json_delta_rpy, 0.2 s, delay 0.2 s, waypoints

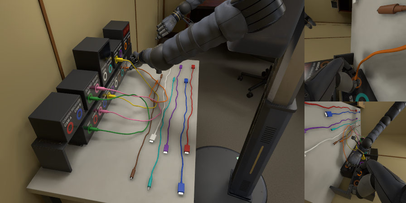R 542 -310 179, 74 15 -66, -20 98 0, 17, tips 15 24 124, 15 69 126, 6 44 74, -10 41 66, -21 40 59. L 639 -117 47, 74 16 -65, -20 98 2, 0, tips 15 -37 124, 17 -55 125, 7 -44 71, -10 -40 63, -21 -39 57. Base. Camera 90 866 673, 30 -73 -61, -92 -38 0

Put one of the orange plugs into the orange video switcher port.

{"right": {"position": {"x": -1.0, "y": 0.1, "z": 0.8}, "rotation": {"roll": -0.1, "pitch": 0.1, "yaw": -0.3}, "grip": 0.17, "thumb": {"thumb_x": 0.6, "thumb_y": 0.4, "thumb_z": 0.0}, "index": {"index_x": -0.1, "index_y": 0.2, "index_z": 0.0}, "middle": {"middle_x": 0.0, "middle_y": 0.0, "middle_z": 0.1}, "ring": {"ring_x": 0.0, "ring_y": 0.0, "ring_z": -0.5}, "little": {"little_x": -0.5, "little_y": 0.1, "little_z": -1.6}}, "left": {"position": {"x": 8.2, "y": 1.2, "z": 2.0}, "rotation": {"roll": 7.9, "pitch": 1.6, "yaw": -1.0}, "thumb": {"thumb_x": 4.1, "thumb_y": -28.6, "thumb_z": -13.4}, "index": {"index_x": 5.4, "index_y": 26.9, "index_z": -14.5}, "middle": {"middle_x": -0.2, "middle_y": -0.1, "middle_z": -5.0}, "ring": {"ring_x": 0.1, "ring_y": -0.5, "ring_z": -4.8}, "little": {"little_x": 0.7, "little_y": -1.0, "little_z": -2.7}}}
